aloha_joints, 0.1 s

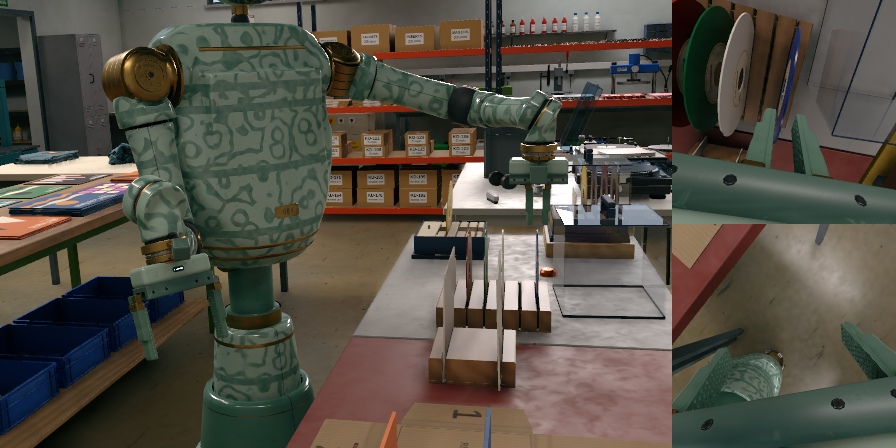R joints 10 -6 31 118 129 136 97, 374 -376 131, 30 0 -96, 0 -100 0, 110. L joints 60 54 -61 87 108 -111 8, 479 372 204, 0 0 -100, 82 57 0, 18. Torso joints 491. Base. Camera 1324 -907 524, -74 65 -21, 67 75 -4
[1.045, 0.948, -1.064, 1.511, 1.885, -1.940, 0.143, 0.16, 0.167, -0.097, 0.550, 2.055, 2.257, 2.374, 1.694, 1.00, 0.491, 0.000, 0.000, 0.000]

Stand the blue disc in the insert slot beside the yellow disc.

[1.008, 0.937, -1.061, 1.491, 1.840, -1.893, 0.108, 0.16, 0.167, -0.097, 0.550, 2.055, 2.257, 2.374, 1.694, 1.00, 0.491, 0.000, 0.000, 0.000]
